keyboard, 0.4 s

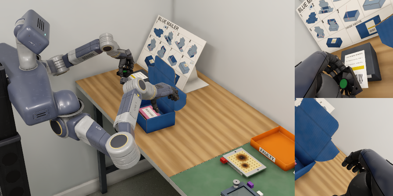R 64 1005 1554, 24 94 25, 65 -34 67, 68, tips 15 5 124, 21 88 125, 4 88 125, -13 89 122, -27 90 109. L -109 1093 1986, 2 100 3, -56 4 -83, 55, tips 15 -9 125, 21 -79 125, 4 -79 125, -12 -79 122, -27 -75 109. Base. Camera 1221, 0 53 85, 100 0 0

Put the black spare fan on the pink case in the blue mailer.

L> d35 f3 s86 e15 x15
